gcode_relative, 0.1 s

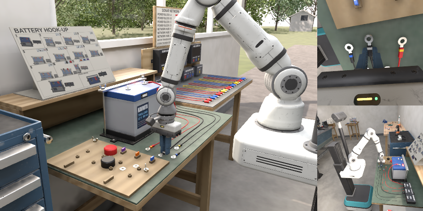R 424 184 12, 0 0 -100, 100 -8 0, 11. Base. Camera -48 1008 487, 50 -82 -30, -85 -52 1

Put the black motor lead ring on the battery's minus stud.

G91 G1 X0.0 Y0.0 Z5.5 A0.0 B0.0 C0.0 S0.0
